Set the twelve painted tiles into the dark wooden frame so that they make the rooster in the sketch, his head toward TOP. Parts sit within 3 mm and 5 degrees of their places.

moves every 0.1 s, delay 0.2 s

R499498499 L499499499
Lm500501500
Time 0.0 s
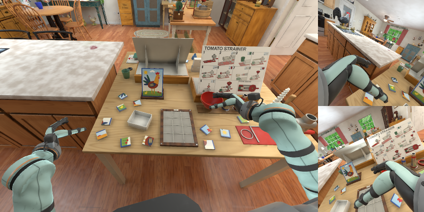C546 R557590344416541535544516588081t513490603i518589604m503590605e615603250 L421601321541540582590497457081t513510603i518411604m503411605e437628216

Li498500500m500516499
Li496500500m500537488
Li496500500m501547468
Li497500500m502536463
Lm501516473
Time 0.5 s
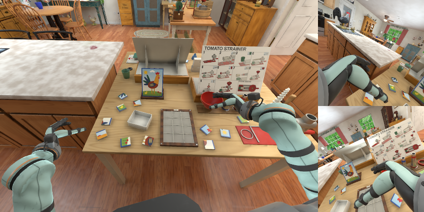C546 R557590344416541535544516588081t513490603i518589604m503590605e615603250 L421601321541541582590497457074t513510603i515411604m503438599e437628216

Lm501504488
Lm500502494
Lm500500496
Rm500499500 Lm500500497
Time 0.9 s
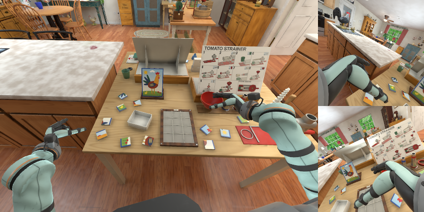C546 R557590344416541535544516588081t513490603i518589604m503590605e615603250 L421601321541541582590497457061t513510603i513411604m505463566e437628216

Ri498500500m500484499
Ri496500500m500463488
Ri496500500m501453468
Ri497500500m502464463
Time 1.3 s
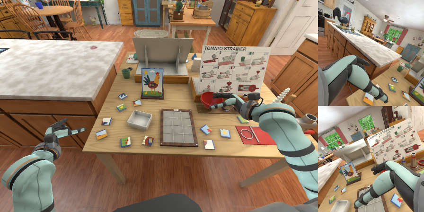C546 R557590344416541535544516588081t513490603i517589604m503580605e615603250 L421601321541541582590497457061t513511603i513411604m505463563e437628216

Rm501484473
hold
Rm500498494
Rm500499496
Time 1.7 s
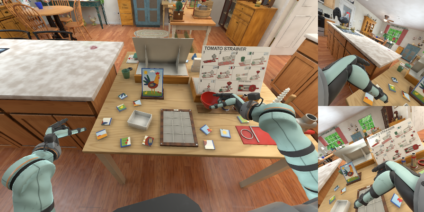C546 R557590344416541535544516588061t513490603i513589604m505537568e615603250 L421601321541541582590497457061t513511603i513411604m505463563e437628216

R496501499500500499500t500504501i500496501 L500500501499500502500e493499500
R491505498500499497500 L500504505498501506500e482498500
R481513497499499494500t500504501i500495501 L500510512496503513500t500495501i500504501e471496504
R471522497499498490500t500506501i500495501 L501516519493505520500e470495511
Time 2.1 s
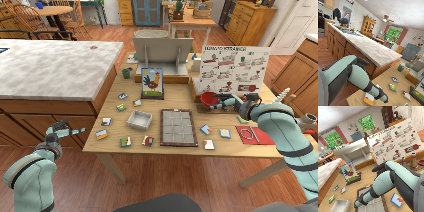C546 R556591344416543535544515588057t513491604i513586605m505536563e614604251 L421602321540542581590499457061t513511603i513411604m505463563e435628216

R462529496498497487500t500510502i500490502m500500498 L501523526489507526500t500495501i500505501e472493520
R455535495498497485500t500503500i500497500m500500499 L501527531487509530500t500496501i500504501
R452537495498496484500t500505501i500495501 L502529533485512532500t500490502i500511502m500500499
R452537494497496484500t500516500i500485500m501500498 L503529534483514531500t500497500i500503500
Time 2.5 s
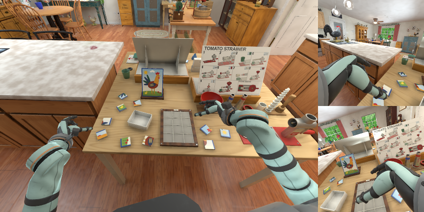C546 R542602342423556531543510590045t513499605i513578606m505536562e609609255 L421612331528564571582522448053t513505604i513416605m505463563e423626221

R452537494496496484500t500499500i500501500m500500501 L503530534482515530500t500494501i500506501
R451538494496495484500t500507500i500493500m500500499 L503530533481516529500t500483500i500516500m500500498e479479543
R451538494496494484500t500491498i500510498m500500501 L503530533479517527500t500501500i499500500m500500501e483475547
R452538494496494485500 L504531534477517525500t500492500i500507500m500500499
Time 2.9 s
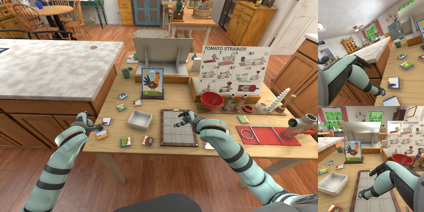C546 R521620340438574524540503592036t513506606i513572607m505536562e593618262 L422626345505588547554538425043t513499606i513424606m505463562e413620236

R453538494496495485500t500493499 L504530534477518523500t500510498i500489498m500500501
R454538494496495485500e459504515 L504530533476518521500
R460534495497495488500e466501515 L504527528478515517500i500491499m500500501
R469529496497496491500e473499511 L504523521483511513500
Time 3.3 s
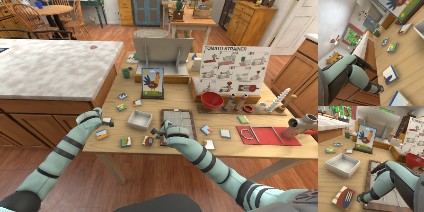C546 R501639337456588515532500595045t513500605i513579605m505536562e575623268 L422641360478596517519522404038t513495605i513426606m505463562e410609257

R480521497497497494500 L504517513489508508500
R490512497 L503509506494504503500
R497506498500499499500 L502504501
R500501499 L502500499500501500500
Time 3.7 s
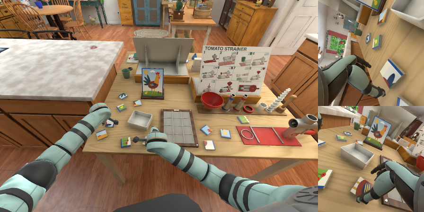C546 R489651335467594509527500596046t513499605i513579605m505536562e563623273 L422651367462593500503501400047t513501604i513420606m505463562e417598273

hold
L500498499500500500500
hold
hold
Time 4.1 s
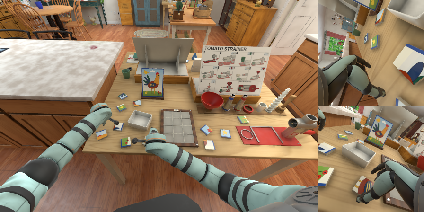C546 R488652335468594509527500596046t513499605i513579605m505536562e562623273 L423652368462593499502500400047t513501604i513420606m505463562e419598275

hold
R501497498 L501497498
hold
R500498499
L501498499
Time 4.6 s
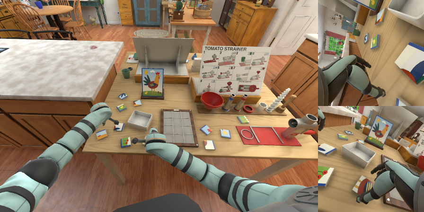C546 R489652335468594509527500596046t513499605i513579605m505536562e562623273 L423652368462593499502500400047t513501604i513420606m505463562e419598274

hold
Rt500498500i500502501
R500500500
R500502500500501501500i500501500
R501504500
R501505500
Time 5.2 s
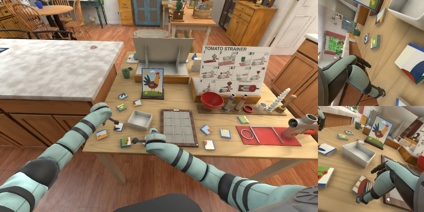C546 R488652335468594509527500596049t513497605i513582606m505536562e562623273 L423652367462593499502500400047t513501604i513420606m505463562e419598274

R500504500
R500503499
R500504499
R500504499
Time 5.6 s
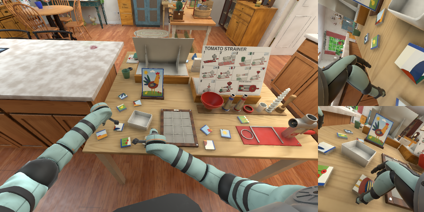C546 R488655336467594510528500596049t513497605i513581605m505536562e562623273 L423652367462593499502500400047t513501604i513420606m505463562e419598274

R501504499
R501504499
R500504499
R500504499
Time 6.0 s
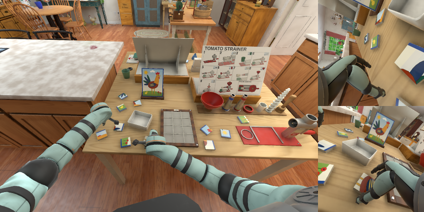C546 R488657336467594509527500596049t513497605i513581605m505536562e562623273 L423652367462593499502500400047t513501604i513420606m505463562e419598274

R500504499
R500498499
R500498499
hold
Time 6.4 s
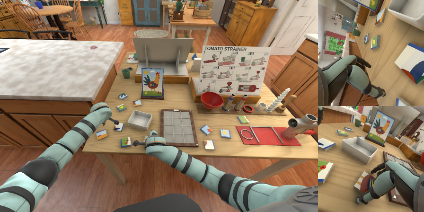C546 R488659336467594509527500596050t513496605i513581605m505536562e562623273 L423652368462593499502500400047t513501604i513420606m505463562e418598275

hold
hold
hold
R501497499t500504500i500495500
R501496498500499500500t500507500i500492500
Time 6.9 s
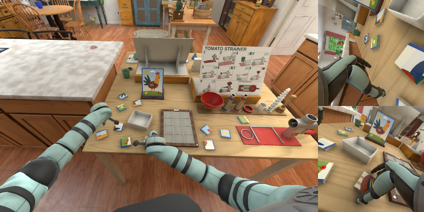C546 R488658336467594509527500596049t513497605i513581605m505536562e562623273 L423652367462593499502500400047t513501604i513420606m505463562e419598274

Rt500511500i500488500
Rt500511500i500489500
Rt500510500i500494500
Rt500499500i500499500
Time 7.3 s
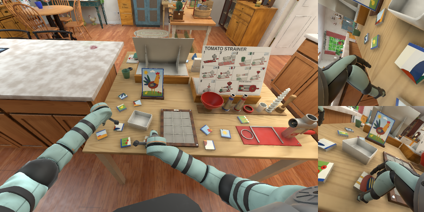C546 R489658335467594509527500596039t513503605i513573605m505536562e563623273 L423652367462593499502500400047t513501604i513420606m505463562e419598274

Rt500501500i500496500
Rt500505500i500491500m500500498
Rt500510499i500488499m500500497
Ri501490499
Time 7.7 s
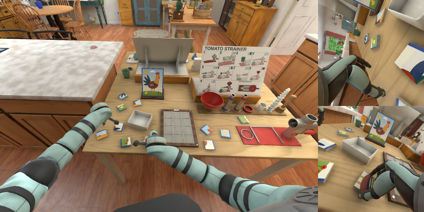C546 R489658335467594509527500596033t513507605i513569605m505536562e563623273 L423652367462593499502500400047t513501604i513420606m505463562e419598274

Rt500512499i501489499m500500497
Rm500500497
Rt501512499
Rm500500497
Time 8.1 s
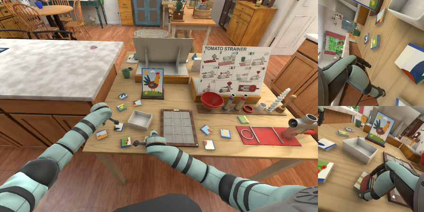C546 R489658335467594509527500596032t513507605i513567605m505536558e563623273 L423652367462593499502500400047t513501604i513420606m505463562e419598274

L501498499
R500495500 L504496497
R500490500i501488498m500501498 L509493494500501500500
R501480499500499499500 L518490490500502500500
R503469500500497499500 L526489487500503499500
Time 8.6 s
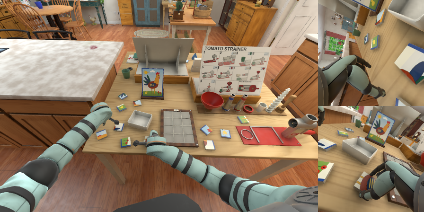C546 R489657335467594509527500596031t513508604i513568606m505536555e563623273 L424651367462593499502500400047t513501604i513420606m505463562e419598274

R505458501501494499500e501497509 L531492484500503499500
R507451502501492498500e501495513 L533497483500504500500
R511453505501487496500e506492517 L529503486500503500500
R515460507501481495500e517488522 L521508490499502500500
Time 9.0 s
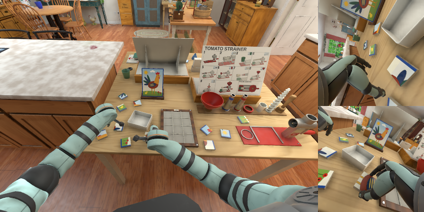C546 R490645336468594508522499598032t513507604i513567605m505537553e563623274 L434648362463593501498500400047t513501604i513420606m505463562e419602271

R520473510501474495500 L512508494
R525485512501469494500 L505505497
R528493513500465494500 L502502498
R529497514499463496500
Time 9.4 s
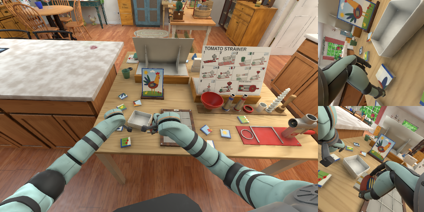C546 R496629339473596501494497600032t513507604i513567605m505537553e570618283 L443651358463593502495500400047t513501604i513420606m505463562e423605269

R530498514498462498500
R530498514497462499500e527471516
R529498515496463500500e515475516
R529498515496463501500e505479517
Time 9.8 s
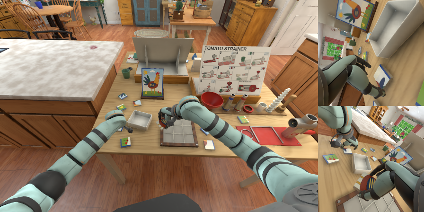C546 R508628344483598488442500582032t513507604i513567605m505537553e589605291 L444652358463593502494500400047t513501604i513420606m505463562e423606268

R528503514495465502500e495484518
R525510513495468503500
R520522510495474503500
R516532507496480503500
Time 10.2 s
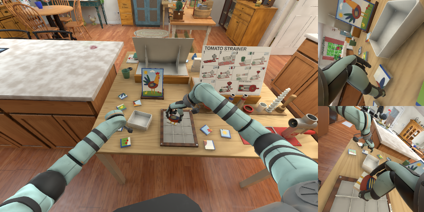C546 R521628350492596475408503539032t513507604i513567605m505537553e592596298 L444652358463593502494500400047t513501604i513420606m505463562e423606268

R511536504497486502500
R506534502499491500500
R503525501500495499500
R501513500
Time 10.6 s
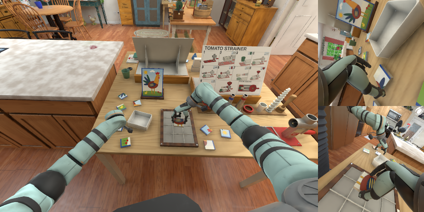C546 R529641354496594466400499507032t513507604i513567605m505537553e583595303 L444652357463593502494500400047t513501604i513420606m505463562e423606268

R500504498
Rt500511500i501489499m500501499
R500498499
R500498499500500500500
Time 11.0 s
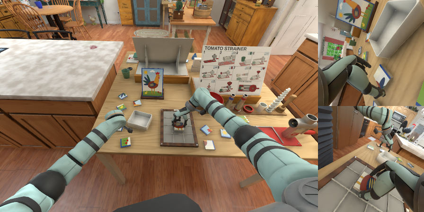C546 R530649354498594466400499503032t513507604i513567605m505537553e579597304 L444652357463593502495500400047t513501604i513420606m505463562e423606268

R499498499
hold
hold
hold
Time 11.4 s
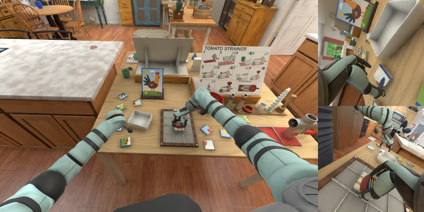C546 R530649354498594466400499503033t513507605i513567605m505538552e579597304 L444652358463593502495500400047t513501604i513420606m505463562e423606268

L499498499
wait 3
R499499498 L499500498
R498500498 L499502498
R498503497 L499505498501501499500
R498505497 L500507498t500495501i500502500
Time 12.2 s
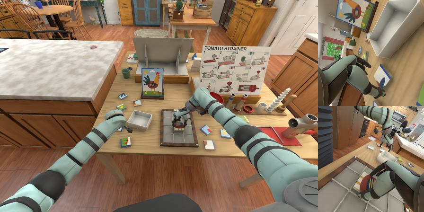C546 R530649354498594466400499503033t513507605i513567605m505538552e579597304 L443652358463593502494500400047t513501604i513420606m505463562e422606268

R498505497501499500500 L500508498t500490501i500508500
R499505498 L500508499t500487500i500511500
R499504498 L499506499i500511500
R499503499 L499502499t500500499i500501500
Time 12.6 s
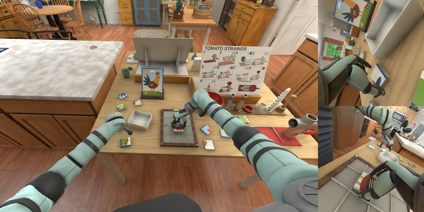C546 R529652354499594466400499502033t513507605i513567605m505538552e578598304 L443655357464593503494500400042t513497605i513423606m505463562e423606267

R500501499 Lt500498500i500503500m500500498
R500500499 L499500499t501493500i501508500m500500497
Lt501492500
Lt501489499i501512499m500500497
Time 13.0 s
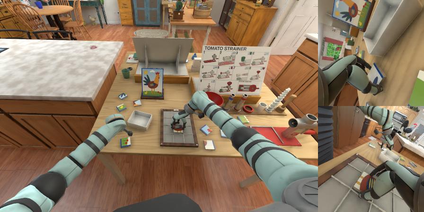C546 R529654353499594466400499502033t513507605i513567605m505538552e577598304 L443657357464593503494501400033t512492604i513429606m505463562e423606268

Lt501488499
Lm500500497
Rt500509499i500492499 L500498498
Rt500503500i500497500 L500496498m500500497
Rt500499500i500501500 L500491499
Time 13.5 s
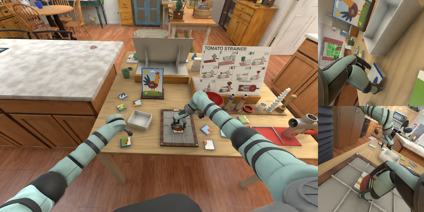C546 R529655353499594467400499502033t513507605i513567605m505538552e576598304 L443658357464593503494500400031t513490604i513431606m505463558e423606268

Rt500499500i500501500 L500481498500502499500
Rt500498500i500502500 L500472496499504499500m500499498
Rt500498500i500502500 L500461494498508498500e484492501
Rt500496500i500506500m500499501 L499453493497511498500e480489502
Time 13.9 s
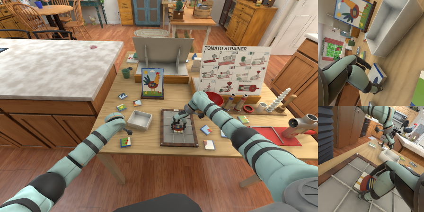C546 R529655353499594466400499502035t512506605i512569605m505538552e577598303 L443654357464593503492500400031t513490605i513431606m505463555e422606267

R499496498i500506500m500499505 L500451491497515497500e479488502
R499492499t500498500m500498506 L500456488497519496500
R496486500502502498500t500496500i500506500m500499506 L500466485496523495500
R491481500505504497500t500497500m500500505 L501478483495527494500
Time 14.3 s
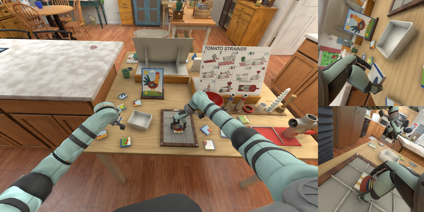C546 R529654353499594466400499502040t512502605i512574605m505537554e577598304 L444636354468595506476498403032t513490605i513431606m505462553e414603267

R482476500510507495500m500500504 L501488481496531494500
R475473501514510493500 L501495481498533494500
R471474501515511493500 L500498482499531495500
R472477502516511494500 L500498484499526496500
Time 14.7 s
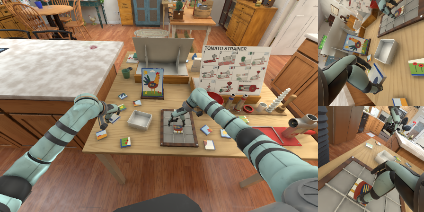C546 R525647354502597475400504508046t512499605i512579605m505536561e581598302 L445626348479597511440496420032t513490605i513431606m505462553e403598264

R479483501512509496500 L500499489499519497500
R486488501508506498500 L501499493500512498500
R494494500 L501499497500506499500
R499497499
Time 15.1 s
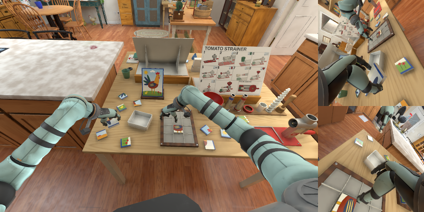C546 R514638356509599495404510525046t512499605i512579605m505536562e583597302 L446626342490598517414499450032t513490605i513431606m505462553e398597261

L500498499
hold
hold
hold
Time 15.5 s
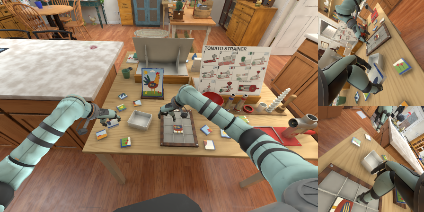C546 R512637356509600498404509528046t512499605i512579605m505536562e582597302 L446626341491598517411500454032t513490605i513431606m505462553e397596261

B500501498
B501503491
B503507482
B504511473
B505514464
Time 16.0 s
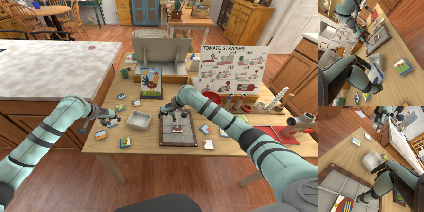C546 R512637357509600498404509528046t512499605i512579605m505536562e582598303 L446625341491598517411500454032t513490605i513431606m505462553e397596260

B507517456
B508520448
B509522441
B510525434
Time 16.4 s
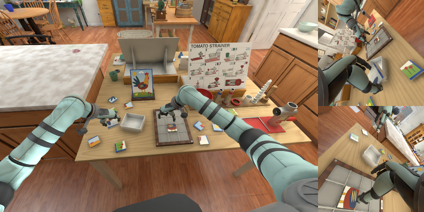C546 R512637357509600498404509528046t512499605i512579605m505536562e582598304 L446625341491598517411500454032t513490605i513431606m505462553e398596259

B511527429
B512528426
B513529423
B513530420
